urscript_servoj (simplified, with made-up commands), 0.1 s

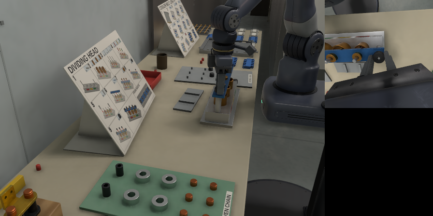R joints -47 24 100 0 56 -147, 322 278 131, 0 0 -100, -24 97 0, 31. Torso joints 548. Base. Camera 229 1251 551, 25 -85 -46, -96 -28 -1
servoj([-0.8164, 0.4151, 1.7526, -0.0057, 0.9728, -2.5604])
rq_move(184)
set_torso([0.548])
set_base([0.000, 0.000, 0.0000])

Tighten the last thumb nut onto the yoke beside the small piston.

servoj([-0.8180, 0.4136, 1.7530, -0.0063, 0.9730, -2.0851])
rq_move(204)
